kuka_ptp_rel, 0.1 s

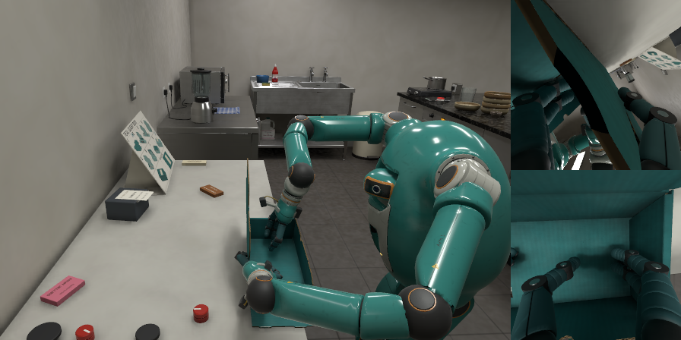R joints 97 25 -84 98 -111 84 1, 449 39 41, 32 -6 -94, 7 -99 9, 44, tips 0 -32 145, 12 30 147, -12 30 147. L joints 42 60 -40 83 -42 60 -33, 488 173 45, 8 -93 -35, 83 -13 54, 65, tips 0 41 145, 12 -41 146, -12 -41 146. Torso joints 476. Base. Camera 469 1003 636, 3 -93 -36, -100 -4 2

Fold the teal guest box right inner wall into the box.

R: PTP_REL {A1 -0.73, A2 -0.25, A3 -0.62, A4 -0.37, A5 -0.82, A6 -0.64, A7 0.07}
R: GRIP(43.7)
L: GRIP(77.2)
